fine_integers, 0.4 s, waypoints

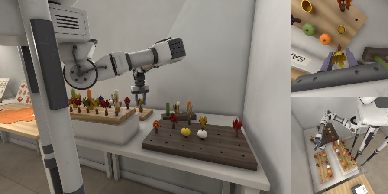R 659 192 116, 0 1 -100, 93 -36 0, 39. Base. Camera 49 -531 382, 65 72 -23, 73 -68 -5
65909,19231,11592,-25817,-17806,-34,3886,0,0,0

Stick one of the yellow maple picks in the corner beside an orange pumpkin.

65813,19143,10509,-25817,-17805,-29,3271,0,0,0
